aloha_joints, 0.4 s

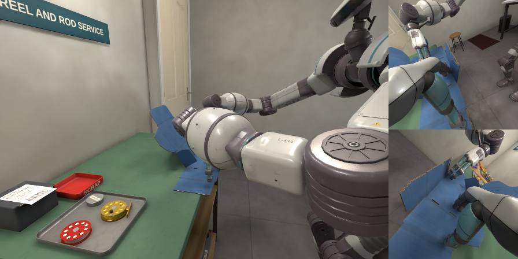R joints 77 46 -53 103 85 -66 -49, 696 -126 843, 16 1 -99, 3 100 2, 89, tips 19 2 153, 29 112 154, 6 111 154. L joints 88 51 -69 102 105 -72 -46, 614 143 851, -20 0 -98, 3 100 -1, 119, tips 21 20 148, 29 -137 150, 5 -137 150. Torso joints 423. Base. Camera 518 856 1211, 23 -94 -27, -97 -23 -1
[1.529, 0.886, -1.197, 1.786, 1.838, -1.254, -0.798, 1.00, 0.021, 0.020, 0.148, 0.029, -0.137, 0.150, 0.005, -0.137, 0.150, 1.337, 0.803, -0.932, 1.795, 1.480, -1.157, -0.848, 0.75, 0.019, 0.002, 0.153, 0.029, 0.112, 0.154, 0.006, 0.111, 0.154, 0.423, 0.000, 0.000, 0.000]

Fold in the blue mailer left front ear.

[1.629, 0.919, -1.162, 1.778, 1.914, -1.337, -0.783, 1.00, 0.021, 0.018, 0.149, 0.030, -0.137, 0.149, 0.006, -0.136, 0.151, 1.317, 0.798, -0.936, 1.770, 1.485, -1.138, -0.882, 0.73, 0.021, 0.004, 0.153, 0.030, 0.111, 0.155, 0.006, 0.112, 0.154, 0.422, 0.000, 0.000, 0.000]
